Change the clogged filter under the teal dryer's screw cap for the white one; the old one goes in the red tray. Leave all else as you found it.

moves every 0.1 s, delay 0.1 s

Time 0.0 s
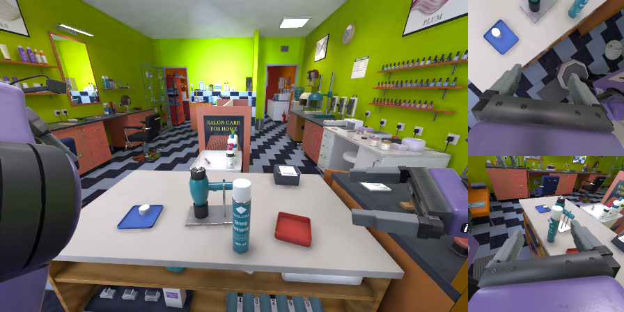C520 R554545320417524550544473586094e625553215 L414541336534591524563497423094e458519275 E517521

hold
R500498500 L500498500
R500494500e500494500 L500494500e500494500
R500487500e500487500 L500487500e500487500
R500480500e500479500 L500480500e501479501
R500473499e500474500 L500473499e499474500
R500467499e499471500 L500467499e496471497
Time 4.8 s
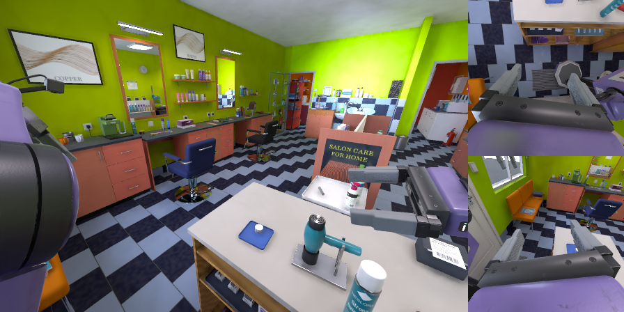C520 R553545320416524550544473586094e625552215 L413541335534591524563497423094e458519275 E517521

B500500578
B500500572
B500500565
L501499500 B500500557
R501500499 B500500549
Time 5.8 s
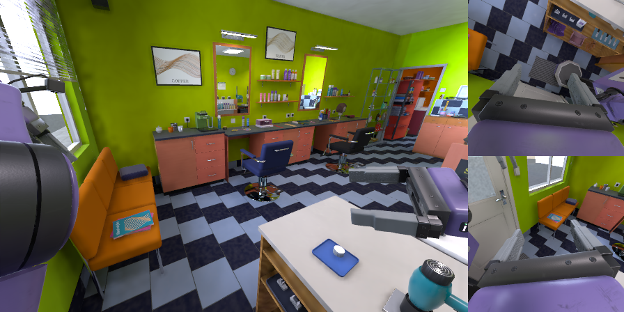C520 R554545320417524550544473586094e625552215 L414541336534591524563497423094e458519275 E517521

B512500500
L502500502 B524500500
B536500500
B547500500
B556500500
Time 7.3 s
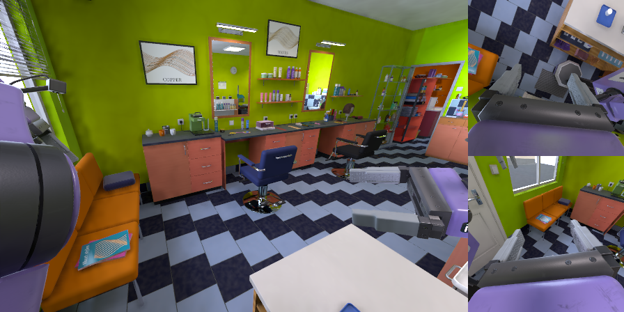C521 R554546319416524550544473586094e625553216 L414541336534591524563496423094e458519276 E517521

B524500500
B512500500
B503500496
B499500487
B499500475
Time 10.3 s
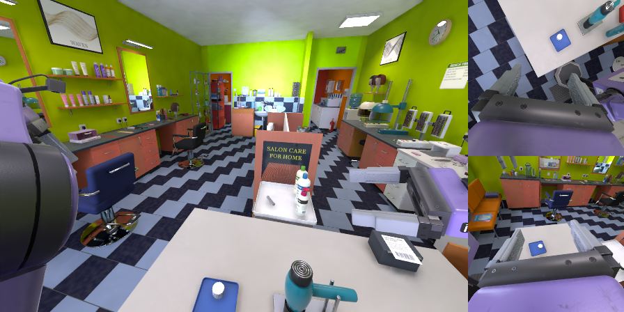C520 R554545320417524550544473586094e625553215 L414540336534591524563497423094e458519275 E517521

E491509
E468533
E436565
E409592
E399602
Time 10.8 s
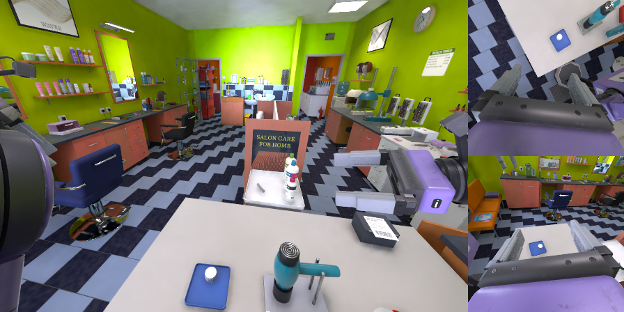C529 R540542326410524538531473591094e626549233 L400537323530591528573497432094e452516269 E509529

E412589
E442559
hold
hold
hold
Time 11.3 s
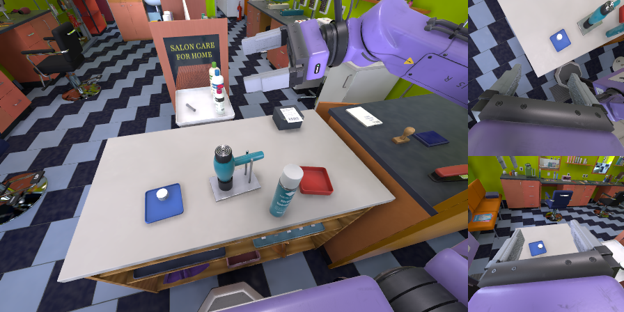C549 R503535337403524504497473596094e616542279 L373530285518591537593497462094e440509252 E488550

hold
hold
hold
R500497503500502502474 L500503499494498498493
R500493506500503505500e503507502 L499506498487496496500
R500487513500507509500e504511504 L499510497478494496500
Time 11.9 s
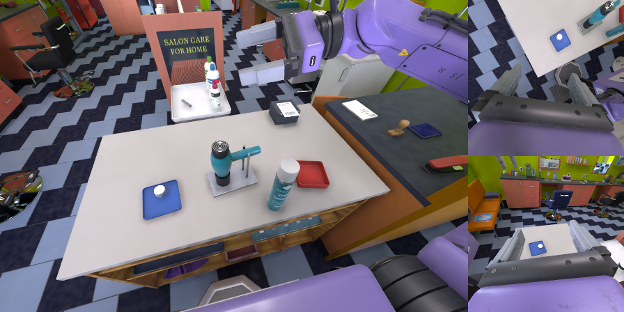C550 R503534338403523504498473596068e616542280 L372530284519592535593495464087e439508252 E488550

R500483518500509513500 L499513497473492497500
R502480523500512516500 L498515497469491500500
R504479526500513518500 L497516497469491503500
R506479527500515518500 L496516496469492506500
R508481529499516517500 L495516496470494509500
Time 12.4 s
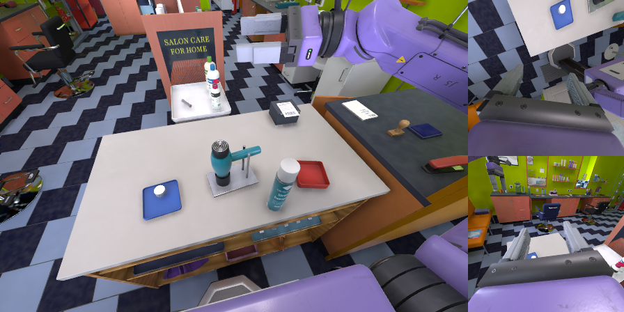C550 R503527346402503518517474595068e618547282 L372536283518598499596482480087e436511257 E488550

R510484531498517515500 L494516498471503509500
R513489533497518513500 L494516500473514506500
R516494534496520511500 L495515502478533496500
R519499534495521510500 L496513504483549486500e498509512
R521505533494521507500 L498510504488560475500
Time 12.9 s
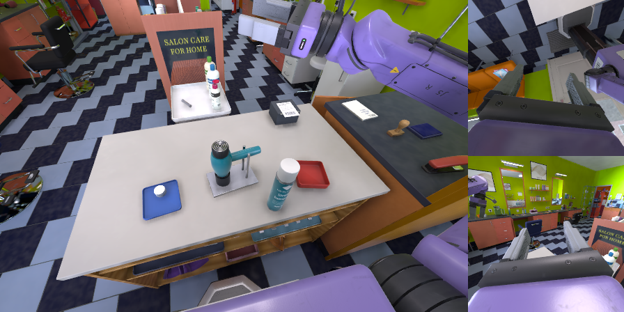C550 R508522359411486543545484588068e619550282 L369542282507592461593480469087e437518268 E488550

R522509531493521505500 L500509504492564469500
R524515529491521503500 L502507504495564466500
R525520529490521501500 L504507506497563463500
R526526527488520499500 L505507507498562462500e494494492
R527530525487519497500 L507507508498561460500e495495493
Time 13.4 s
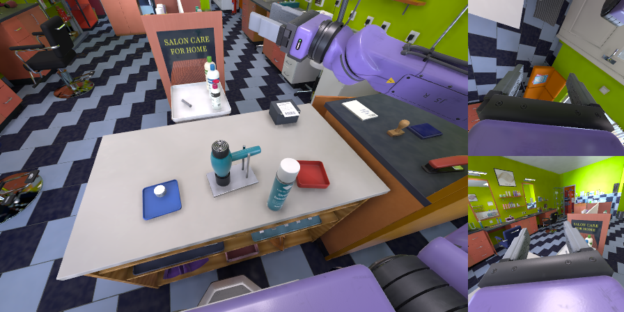C550 R518527372428487568569496572068e619545278 L370546285504585447520447417087e434517266 E488550

R527533521486518496500e495480487 L508507507499561460500e495494492
R527537517485517495500e499492492 L510507508499560459500e492493488
R526541513484516493500e502502497 L513507509499560458500e492492485
R525544508483514492500e503504499 L517508510499560458500e494494489
R523545504482512491500e503505499 L519508511500559458500e502497495
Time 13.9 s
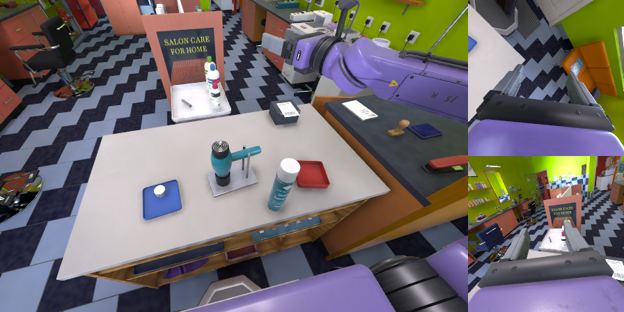C550 R529541380447507584585504553068e618541274 L374549288503581442425463445087e432514262 E488550

R521546499481510490500e503505499 L521510512500559457500e505498498
R520546495481508489500e504506500 L522510513500558457500e505499499
R519547490480507489500e504507500 L524510513500559456500e505498498
R518546486480505489500e505509500 L525510513500558456500e506499499
R516545483479504489500e505512502 L526511514501558456500e503498496
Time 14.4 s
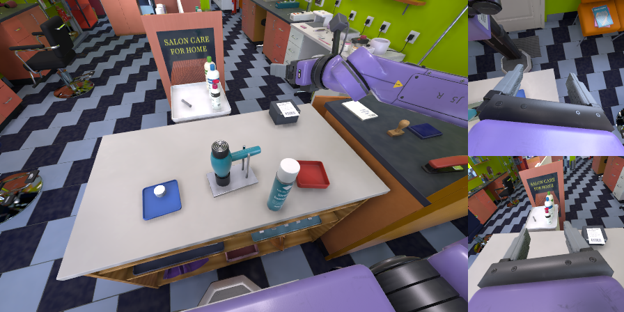C550 R538560378461536585592504540068e620544274 L383553293502579439405520523087e434513261 E488550

R516544480479503489500e506516503 L527511515501558456500e501497495
R515543478479502489500e506517505 L528512516502558456500e500497495
R514541477480501490500e505518505 L528512516502558456500e494496493
R513538478482501491500e504516505 L530513516502558456500
R510531481485501493500e502512505 L531514517502559457500
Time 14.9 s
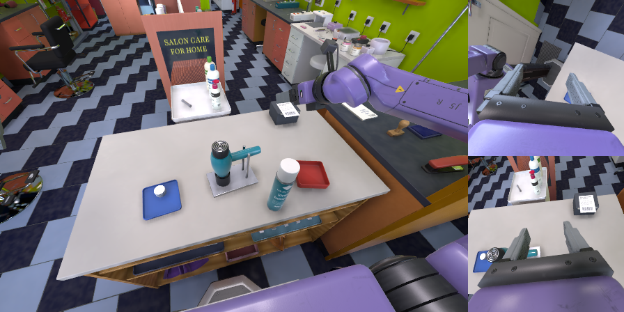C550 R544578370471564572593501536068e623551275 L394558299501579439479560577087e432512258 E488550

R507522486488500494500e501508504 L532515517503559457500
R504512491 L534515519503559458500
L536516520504560458500
L541518522504560460500
L545520524505561461500
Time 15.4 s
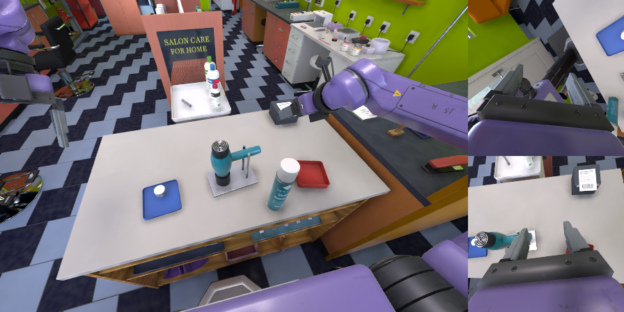C550 R546585365476574563593500536068e623554276 L408564307498581442574540554087e417514256 E488550

L550523527506560463500e456531519
L553525529508558465500e460539527
L556526531509554469500e470543533
L557527532510549473500
L558528532510545478500
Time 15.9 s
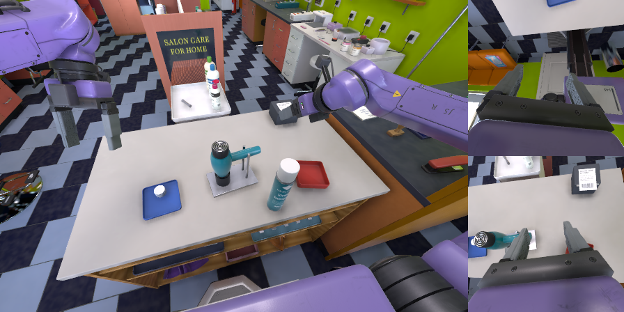C550 R547586365476574563593500536068e623554276 L429573318495588453597493477087e404529266 E488550

L559529532511540481500
L560529531511536485500
R500500500 L560529531512533487500
L560530531513530489500
L560530532513528490500e525541533
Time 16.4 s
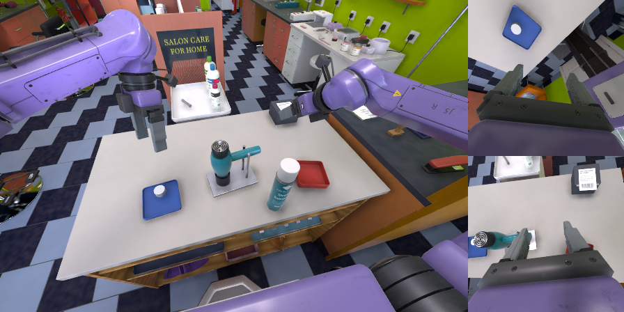C550 R546585365476574563593500536068e623554276 L453584331495595470566480428087e408544281 E488550

L560530532514525492500e529541531
L560530532514523493500
L559529531514520495500
L556528529513517496500
L548524524512513497500
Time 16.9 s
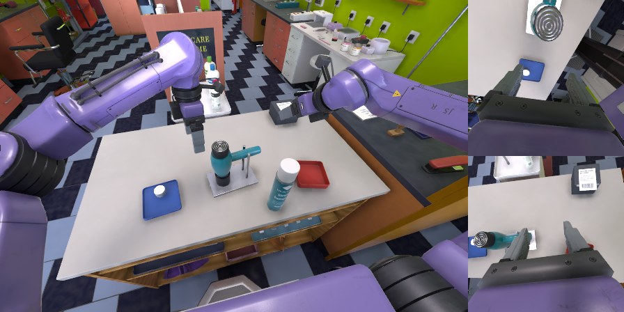C550 R546586365476574563593500536068e623554276 L477596344498599489536491407087e422559292 E488550

L539519519510510498500
L524513512
L512507506
hold
hold
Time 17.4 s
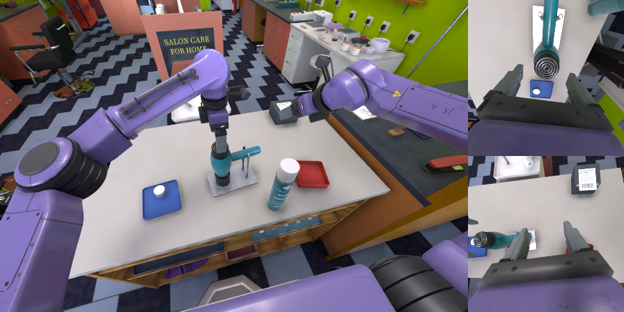C550 R546586365476574563593500536068e623554276 L489602351500600499525500403087e429563294 E488550

hold
hold
hold
L501505499500500500488
L501511499e497510500
L501519499e498515502
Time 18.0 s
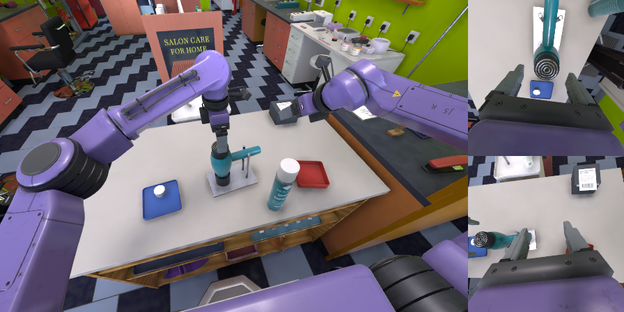C550 R546586365476574563593500536068e623554276 L489603351500600500525500403075e429564295 E488550

L502524500
L502524500
L501520500
L501512499
hold
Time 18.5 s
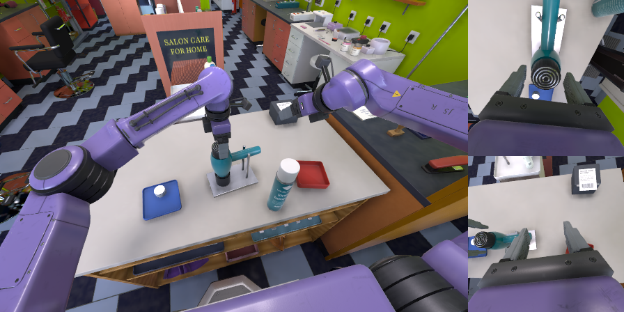C550 R546586365476574563593500536068e623554276 L490611350500600500525500403075e428570295 E488550

hold
L500500500500500500460
L500500500500500500460
L500500500500500500460
L500500500500500500490
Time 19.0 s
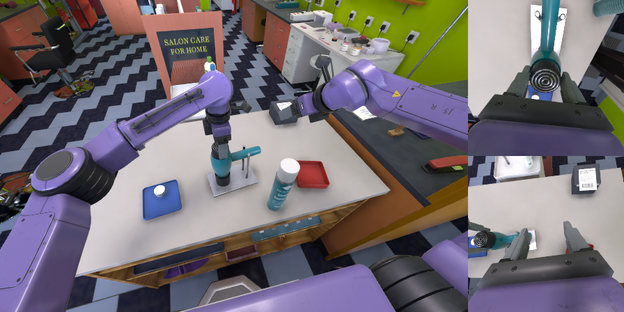C550 R546586365476574563593500536068e623554276 L490612350500600500525500403056e428570295 E488550

L500500500500500500490
L500500500500500500490
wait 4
L500500500501495500500
L500500500501489500500
L499500500501480500500
L499500501500475499500
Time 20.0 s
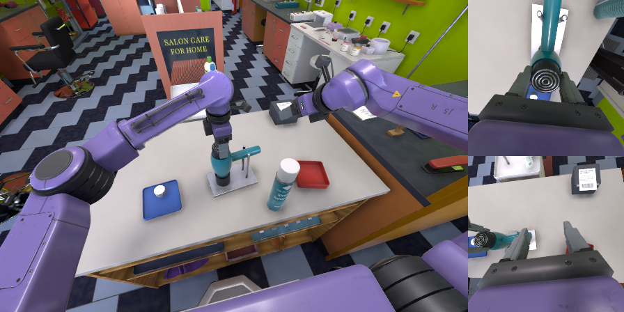C550 R546586365476574563593500536068e623554277 L490612350499600500534500406056e428569295 E488550

L499500501500479499500
hold
hold
hold
hold
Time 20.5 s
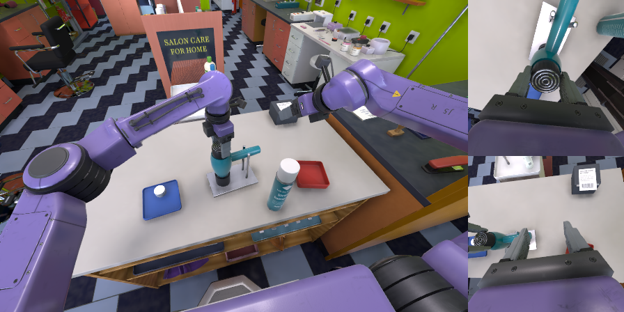C550 R546586365476574563593500536068e623554276 L490612350500600500550500414056e428567295 E488550

L500500500500486500500e499499499
L500500500500471500500
L500500500500452500500
L500500500500440500500e500484497
L500500500500433500500
L500500499500431500500
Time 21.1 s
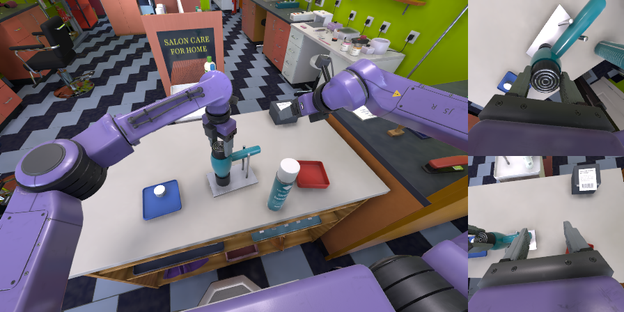C550 R546585365476574563593500536068e623554276 L490612351500600500592500460056e428562294 E488550

L501500499500430500500e503480496
L501500499500430499500
L501500500500430499500
L501500500500430499500e506481495
L501500500500429499500
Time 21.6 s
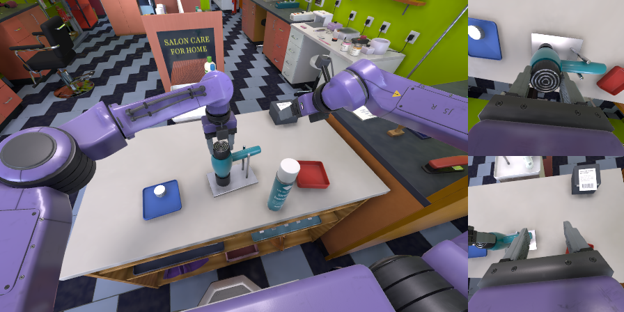C550 R546586365476574563593500536068e623554276 L490612350499600500589501546056e430553292 E488550

L502500500500429499500
L502500500500429499500e508482494
L502500500500430499500
L502500500500430499500
L502500500500430499500e511482492
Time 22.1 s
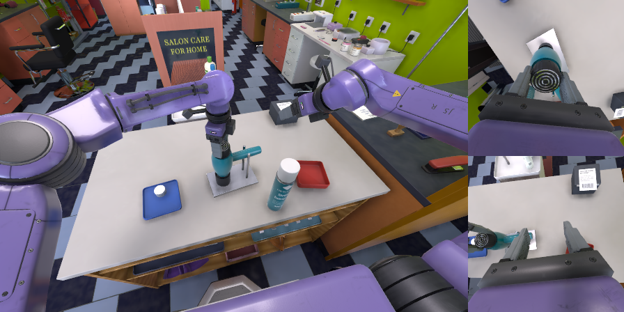C550 R546586365476574563593500536068e623554277 L490612351499600500508500600056e434545290 E488550

L501500500500430499500
L501500500500430499500
L501500500500430499500e514485492
L501500500499429499500
L501500500499429499500
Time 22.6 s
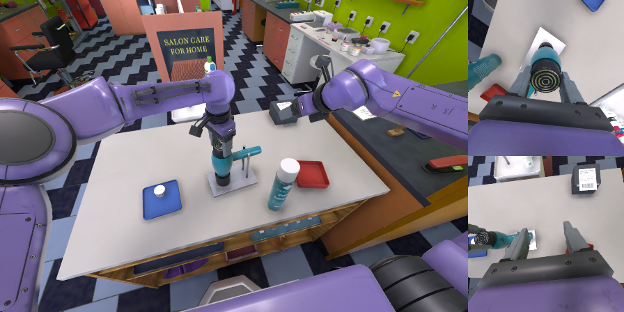C550 R546586365476574563593500536068e623554277 L490612351499600501420499561056e440538286 E488550

L501501500500429498500
L501501500500430498500e517488491
L501501500500430498500
L501500500500430498500
L501500501500430499500e513494494
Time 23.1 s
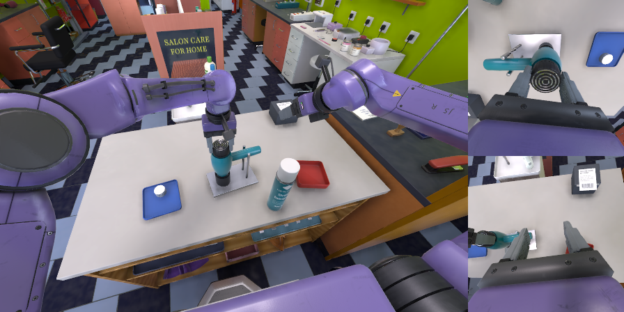C550 R546585365476574563593500536068e623554277 L490612350499600500410499456056e448533282 E488550

L501500501500430499500e508496496
L501500501501431499500e502498498
L500500500501439499500
L500500500501450499500e499499499
L500500501501465499500
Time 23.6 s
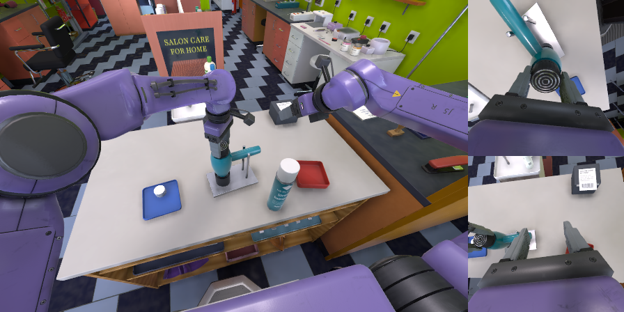C550 R546586365476574563593500536068e623554276 L490612350500600500474500403056e451532280 E488550

L500500501500477500512
L500500501500488499500
hold
hold
L499500499500503500500
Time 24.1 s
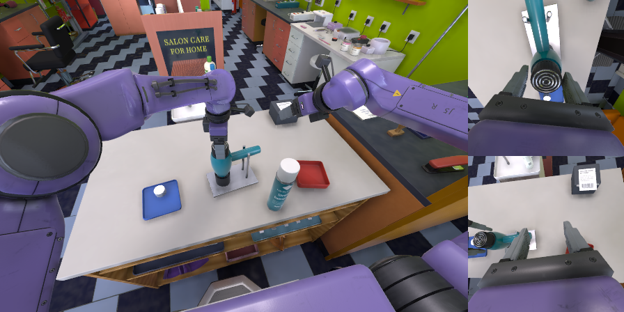C550 R546585365476574563593500536068e623554276 L490612350500600500501500400068e451532280 E488550

L500500500500516500500
L500500500500532500500e488504506
L500500500500549500500
L500500500500560500500
L499500500500566500500e480511509
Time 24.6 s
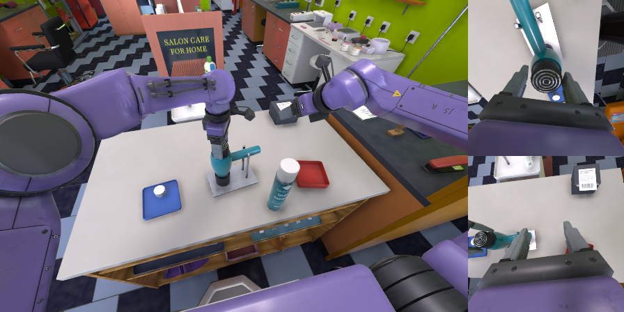C550 R546586365476574563593500536068e623554276 L490612350500600500465500406068e447533282 E488550

L500500500500568500500
L500500500500569500500
L500500500500569500500e481514509
L500500500500569500500
L500500500500569500500
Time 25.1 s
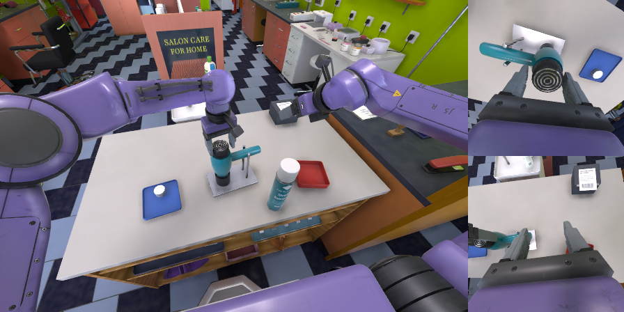C550 R546585365476574563593500536068e623554276 L490612350500600500403500476068e439539286 E488550

L499500500500569500500e484517509
L500500500500569500500
L500500500500569500500
L500500500500569500500e488520508
L500500499500569500500
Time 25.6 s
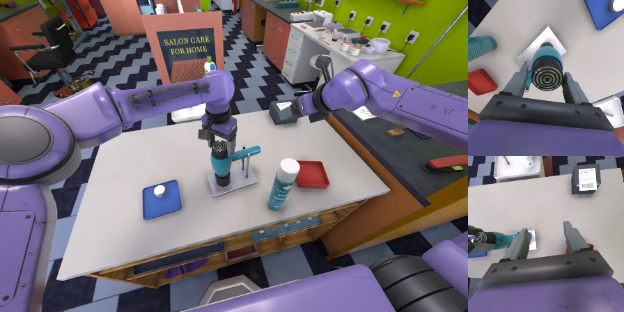C550 R546586365476574563593500536068e623554276 L490612350500600500427500568068e433546289 E488550

L500500499500569500500
L499500500500569500500e490520506
L500500500500570500500
L500500500500569500500
L500500500500569500500e493522505
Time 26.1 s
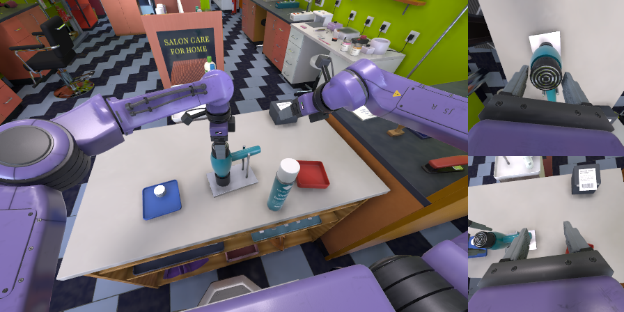C550 R546586365476574563593500536068e623554276 L490612350500600500517500599068e430554292 E488550

L500500500500569500500
L500500500500569500500
L499500500500569500500e497520504
L500500500500569500500
L500500500500569500500e498523503
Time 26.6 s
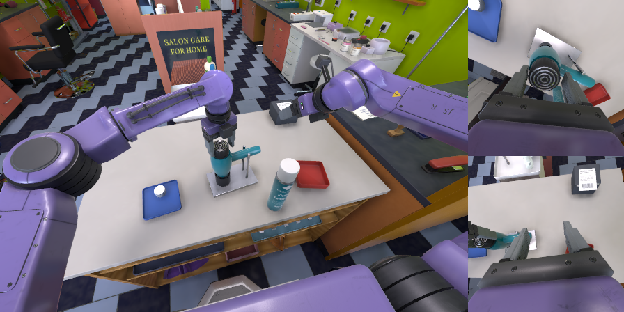C550 R546586365476574563593500536068e623554276 L490612350500600500591500541068e428562294 E488550

L500500500500569499500
L500500500500569499500
L499500500500570500500e499521501
L500500500501570500500
L500500499501568500500e502521502
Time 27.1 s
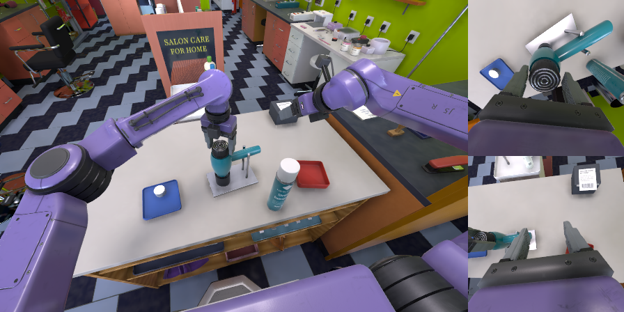C550 R546585365476574563593500536068e623554276 L490612350500600500584500446068e428571295 E488550

L500500500500558500500
L500500500500545500500
L500500500500527500500e502509501
hold
L500500499500504500500
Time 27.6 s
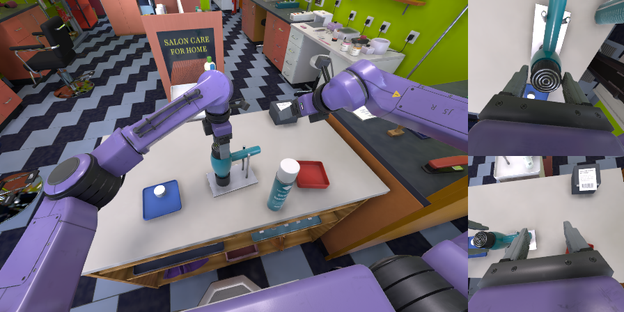C550 R546586365476574563593500536068e623554276 L490612350500600500530500405068e429576295 E488550

L500500500500501500460
L500500500500500500460
L500500500500500500460
L500500500500500500490
L500500500500500500490
L500500500500500500490
hold
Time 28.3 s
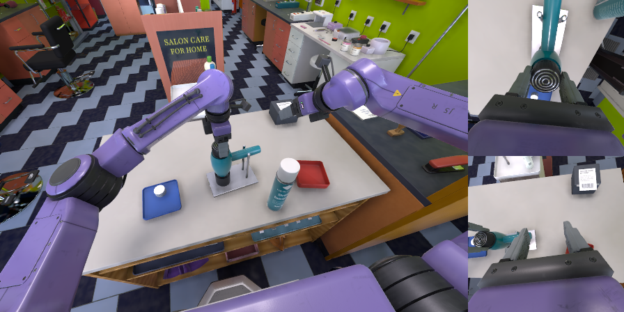C550 R546585365476574563593500536068e623554276 L490611350500600500528500404056e429576296 E488550

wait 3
L499500500500486500500
L499500500500471500500
L499500500500453500500e496486499
L500500500500442500500
L500500499499435500500e497483498
L500500499499432500500
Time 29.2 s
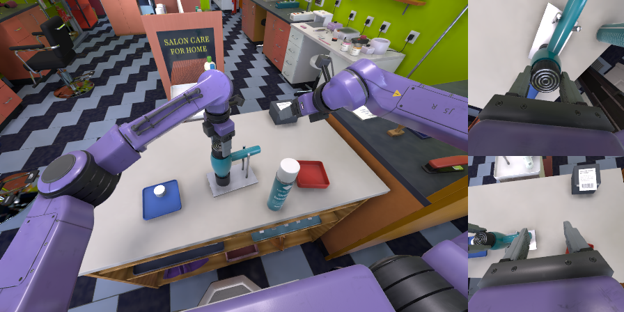C550 R546586365476574563593500536068e623554276 L490612351500600501572501431056e428570295 E488550

L500500499499431500500e500482498
L501500499499430499500
L501500499499430499500e501481497
L501500499499430499500
L501500499499431499500e503482497
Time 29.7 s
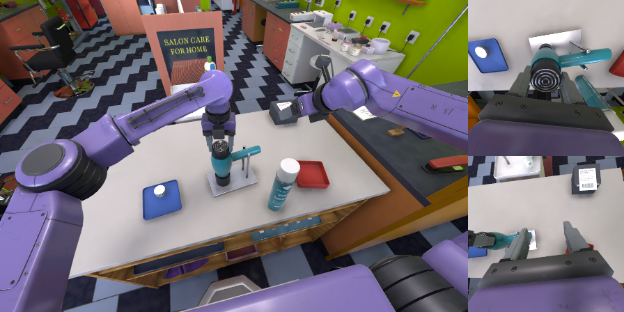C550 R546586365476574563593500536068e623554276 L490611351499600501598501522056e428562294 E488550

L502500499500431498500
L502501500500431498500
L502501500500431498500e503482495
L502501500500431498500
L502501500500431499500e505483495
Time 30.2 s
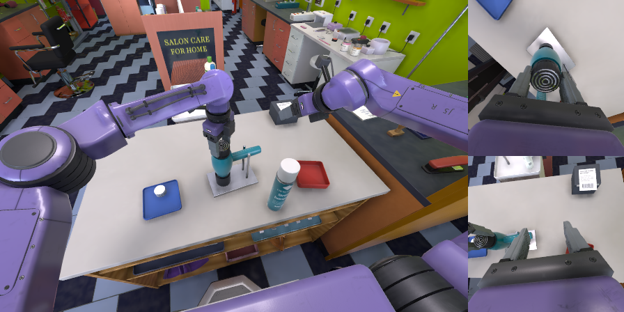C550 R546585365476574563593500536068e623554277 L490611351499600500535500594056e430553292 E488550

L502501500500431499500
L502501500500431499500e507482494
L502501500500431499500
L502501500500431499500e509483493
L501501501500431499500
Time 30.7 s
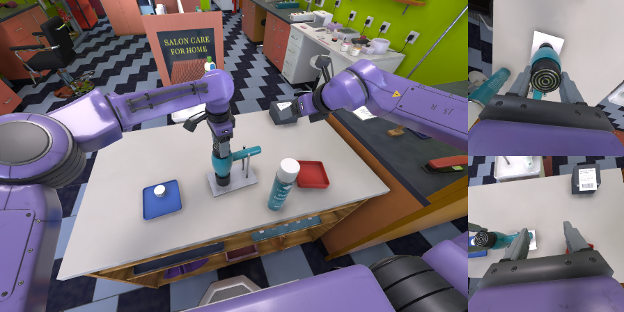C550 R546586365476574563593500536068e623554277 L490611350499600500442500581056e434545290 E488550

L501501501500430499500e511484493
L500501501500430500500
L500501500500431500500
L500501500500431500500e515485491
L500501500500431500500
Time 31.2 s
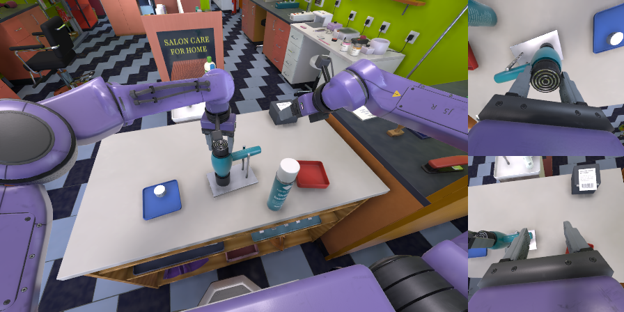C550 R546586365476574563593500536068e623554277 L490611350500600500401500486056e439538286 E488550

L501501500500431500500
L500500501500431500500e518488491
L500500501500431500500
L500500501500432500500
L500500500500441500500
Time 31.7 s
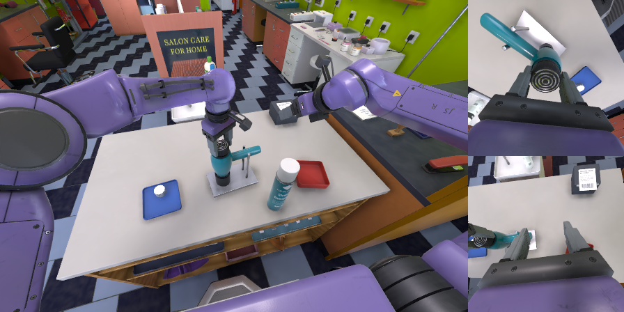C550 R546586365476574563593500536068e623554276 L490611350500600500449500414056e447533282 E488550

L500500500501453500500e512494494
L500499500501471500500
L500497500
L500494500
L500492500
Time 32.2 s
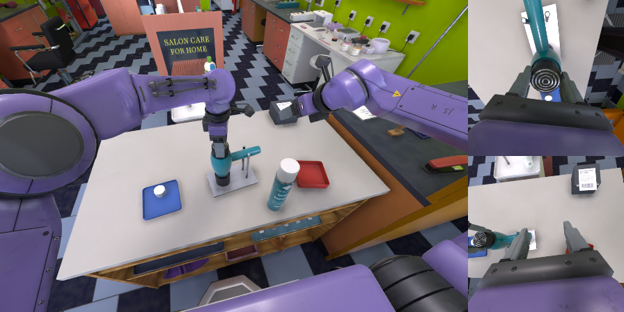C550 R546586365476574563593500536068e623554276 L490611350500600500499500400056e450531280 E488550

L500493500
hold
hold
L499499500
hold
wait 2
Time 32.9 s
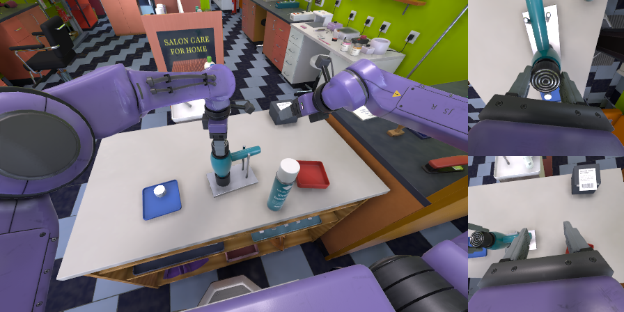C550 R546586365476574563593500536068e623554276 L490609350500600501499501400056e450531280 E488550

R493502498499500500500 L500492499
R483504496499500499500e493493510 L499483499
R468508492497500499500 L490471498501500500500
R455511488497500498500 L478465496503500501500
R445513485496499498500 L460467494507500502500
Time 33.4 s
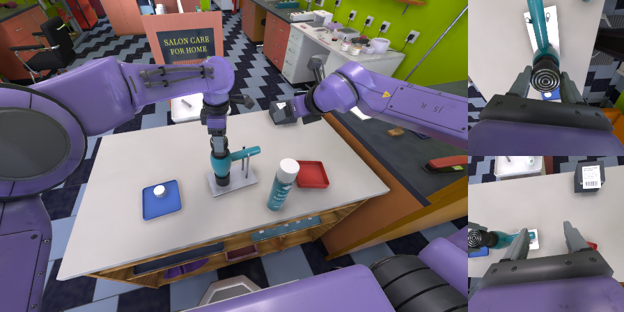C550 R538588363477576561593500536068e619549281 L487602350500600502499502400056e448527277 E488550

R439514482496499498500 L447473492510500503500
R436515482495499498500 L438479490511500503500e465468464
R436516481495499499500 L436481489512500503500e463472462
R436517483495498499500 L435482489512500504500e463476461
R437518483495498499500 L436483489512500504500e466479460
